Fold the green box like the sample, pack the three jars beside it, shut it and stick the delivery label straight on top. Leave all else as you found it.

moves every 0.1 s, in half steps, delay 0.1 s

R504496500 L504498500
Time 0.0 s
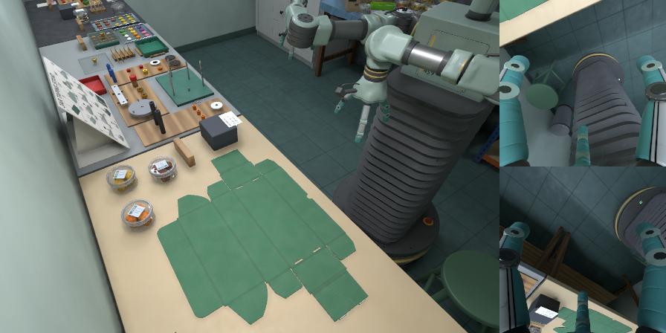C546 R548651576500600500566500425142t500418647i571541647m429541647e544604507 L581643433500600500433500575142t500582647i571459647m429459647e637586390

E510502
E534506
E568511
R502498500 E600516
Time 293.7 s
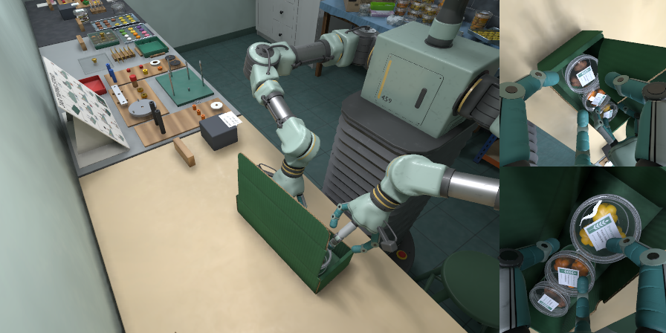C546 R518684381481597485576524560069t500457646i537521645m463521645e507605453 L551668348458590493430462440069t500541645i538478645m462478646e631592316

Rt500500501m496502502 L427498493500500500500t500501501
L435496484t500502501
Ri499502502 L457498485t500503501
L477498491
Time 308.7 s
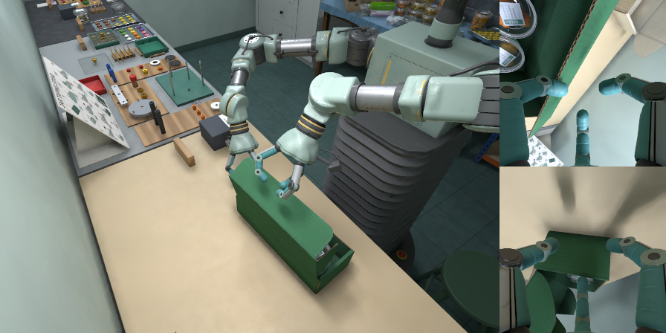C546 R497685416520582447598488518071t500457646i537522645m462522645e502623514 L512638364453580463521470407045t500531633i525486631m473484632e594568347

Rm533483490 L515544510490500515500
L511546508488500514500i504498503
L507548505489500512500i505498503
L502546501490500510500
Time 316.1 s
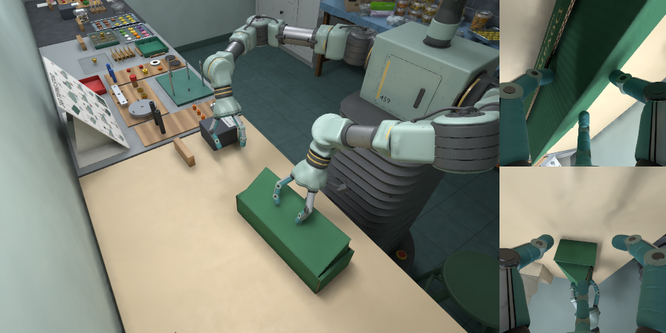C546 R484669442518585450598489517086t500449647i544526646m456526647e508613533 L528672376472594478516482403080t500547647i543474647m458478647e588586343

L504500501529500462500i494504500
L508506503527500465500m508497499
L511510508522502472500i496503499
L518514513516502477500i497502499m509497499
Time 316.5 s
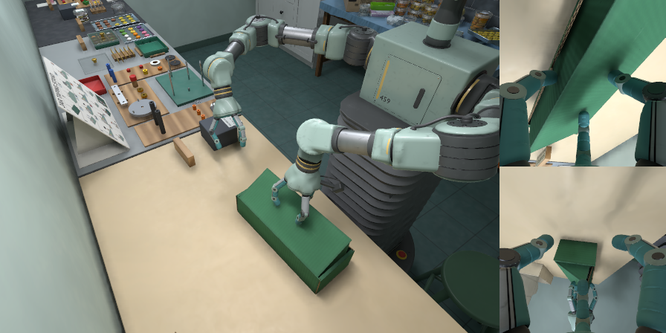C546 R484669442518585450598489517086t500449647i544526646m456526647e508613533 L528672376491599493514494401076t500546647i538477647m458478647e587589342

L521518515511502484500
L521520515i497501499
L521524515505500493500
L521524515i496502499
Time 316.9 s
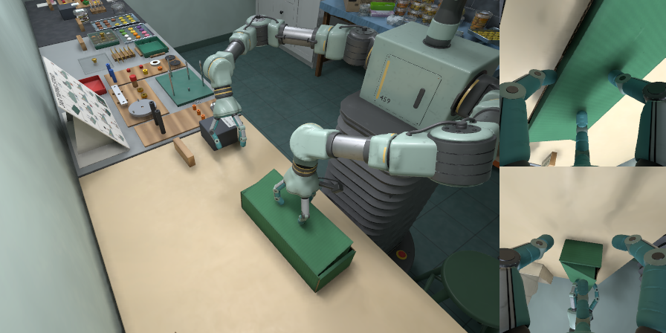C546 R484669442518585450598489517086t500449647i544526646m456526647e508613533 L530674378498600498513499401076t500546647i540477647m462476646e587591342

L521526512m504499500
L519526511m503499501
L514526508i501499501e493514503
L511526505i503498501m500500501
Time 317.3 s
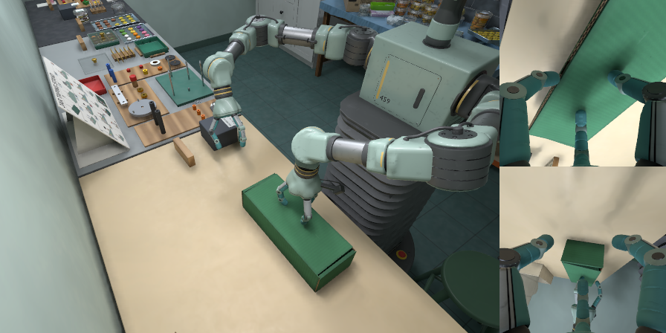C546 R484669442518585450598489517086t500449647i544526646m456526647e508613533 L533678380499600499514499401072t500546647i537479646m464476646e587593341

Lt500501500
Lm499499501
hold
L506514499m498499501
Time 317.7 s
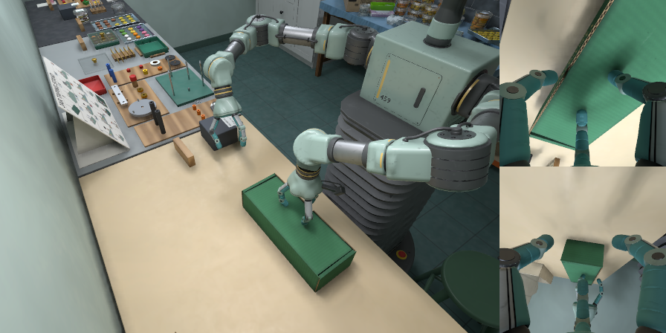C546 R484669442518585450598489517086t500449647i544526646m456526647e508613533 L533679381498600499513500401074t500546647i539477647m463477646e586593342

hold
Lm497498501
L506516499m496498501
L506518499
L506520499m495498502
Lm494498502
Lm494497502
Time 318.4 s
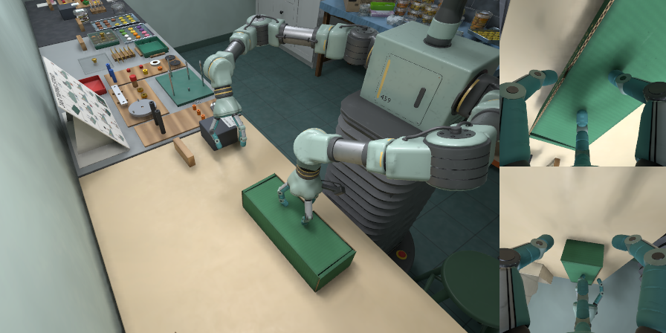C546 R484669442518585450598489517086t500449647i544526646m456526647e508613532 L533680381498600499513499401074t500546646i539477647m463478646e586593342

Lm493497502
Lm492497502
hold
Rt500499500 Lm491497503
Rt500494501i505503501m495503501
Rt500487502i515508502m486508502 Lm490496503
Rt500477501i521512501m478512501 Lt500499501m489496503
Rt500474498i521512499m479512498 Lm489496502
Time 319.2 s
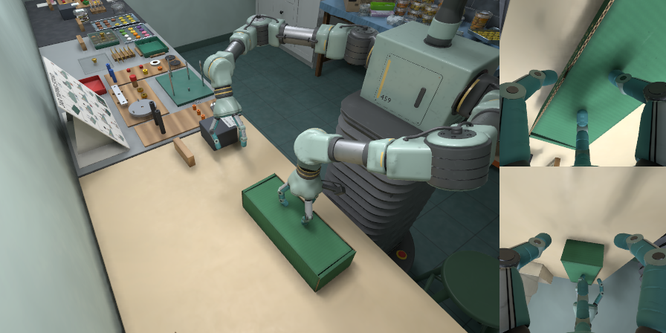C546 R484669442518585450598489517099t500443648i550529648m450529648e508613532 L533680381497600499513499401074t500546646i539477647m463478646e586593342

Rt500484498i514508498m486508498 Lm488495502
Rt500492498 Lm487495502
hold
Lt500499500m486495501
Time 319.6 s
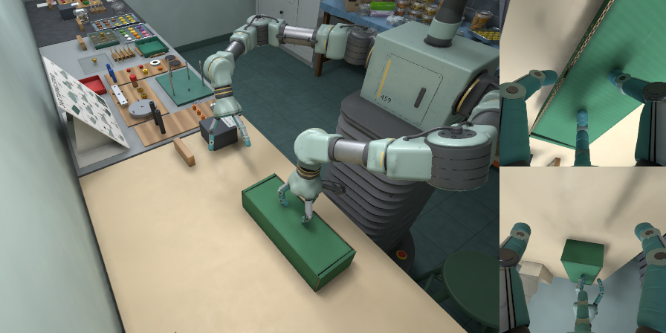C546 R484669442518585450598489517142t500419647i571541647m429541647e508613532 L533679381497600499513499401074t500546647i539477647m463478646e586593342

hold
R501496506500500503500t500508500i495497500m506497500 L504514498t500493495i495503495m500501495
R503492527501498513500t500513500i489494500m511494500 L506494499t500490491i490506487m509506487
R506488551501498523500t500512500i490494500 L506470499t500487488i489507487m510507488
